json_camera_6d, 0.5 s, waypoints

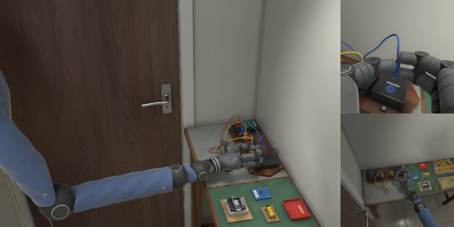R 347 140 1608, 91 -28 29, 38 32 -87, 0, tips 0 -13 158, 15 9 160, -15 10 160. Base. Camera 1092, -4 -84 -54
{"arm": {"position": [0.347, 0.140, 1.608], "rotation": [-0.149, -0.904, -0.401, 0.379, 0.322, -0.868], "gripper": 0.000, "thumb": [0.000, -0.013, 0.158], "index": [0.015, 0.009, 0.160], "middle": [-0.015, 0.010, 0.160]}, "base": [0.000, 0.000, 0.000]}

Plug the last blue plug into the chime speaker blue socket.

{"arm": {"position": [0.347, 0.144, 1.610], "rotation": [-0.150, -0.900, -0.409, 0.379, 0.330, -0.865], "gripper": 0.000, "thumb": [0.000, 0.005, 0.145], "index": [0.015, -0.007, 0.149], "middle": [-0.015, -0.007, 0.150]}, "base": [0.000, 0.000, 0.000]}
